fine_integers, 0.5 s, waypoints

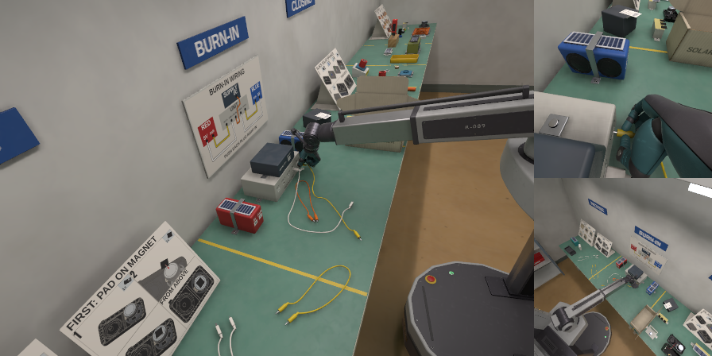R 796 -268 32, 55 15 -83, -38 -83 -40, 0, tips 13 38 103, 20 55 101, 7 33 70, -8 28 64, -17 31 56. Base. Camera 552 820 785, 29 -76 -58, -96 -25 -15
79585,-26822,3162,-26546,7096,-7369,0,1261,3839,10315,1998,5454,10135,662,3271,6994,-775,2841,6357,-1716,3117,5644,0,0,0

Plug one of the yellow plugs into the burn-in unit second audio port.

80625,-26944,2459,-26541,7053,-7411,0,2041,5632,9020,2364,3802,8953,657,3247,7025,-801,2843,6305,-1659,3123,5735,-49,20,-3
